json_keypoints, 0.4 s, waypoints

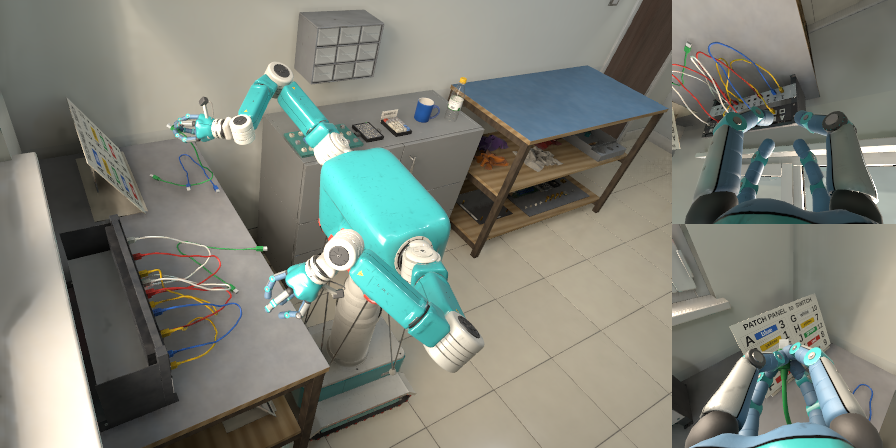R 522 -448 333, 79 -59 -19, -52 -45 -73, 3, tips 0 -1 120, 7 0 123, 0 16 122, -15 0 122. L 476 297 325, 54 -20 -82, -31 86 -41, 36, tips 0 25 123, 25 0 123, 0 -25 124, -25 0 123. Base. Camera 762 906 1164, -41 -63 -66, -89 43 14
{"right": {"points": [427.6, -378.0, 356.3, 528.0, -443.1, 341.5, 516.0, -453.6, 324.7], "thumb": [0.0, -0.7, 120.0], "index": [6.5, 0.0, 122.8], "middle": [0.0, 15.8, 121.7], "ring": [-14.9, 0.0, 122.2]}, "left": {"points": [411.2, 320.6, 423.0, 467.4, 320.8, 313.3, 484.8, 272.9, 336.4], "thumb": [0.0, 24.6, 123.3], "index": [24.7, 0.0, 123.0], "middle": [0.0, -24.8, 123.7], "ring": [-24.7, 0.0, 123.1]}, "base": [0.0, 0.0, 0.000]}

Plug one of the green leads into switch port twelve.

{"right": {"points": [420.9, -359.3, 416.6, 523.0, -423.0, 412.8, 514.1, -433.3, 398.1], "thumb": [0.0, 13.4, 109.8], "index": [-20.8, 0.0, 101.5], "middle": [0.0, -9.2, 105.6], "ring": [11.1, 0.0, 105.1]}, "left": {"points": [411.1, 320.6, 423.0, 467.4, 320.6, 313.5, 484.6, 273.1, 336.4], "index": [25.2, 0.0, 122.9], "middle": [0.0, -24.9, 123.6], "ring": [-24.3, 0.0, 123.0]}}
